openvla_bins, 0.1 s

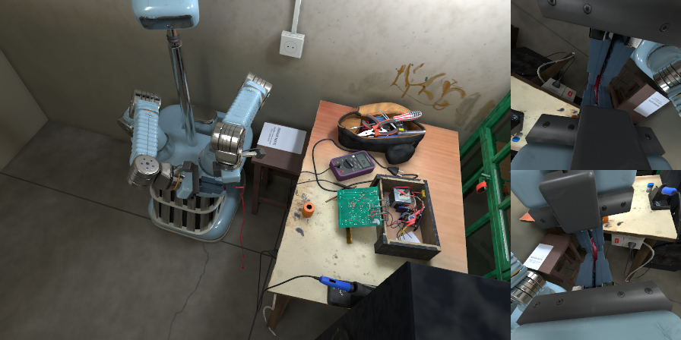R -111 53 989, 84 21 50, 14 81 -57, 8. L -75 50 994, -4 57 82, -14 -81 56, 8. Camera 1729, 4 -58 -82

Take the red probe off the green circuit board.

128 128 128 128 128 128 0 128 128 128 129 128 128 102
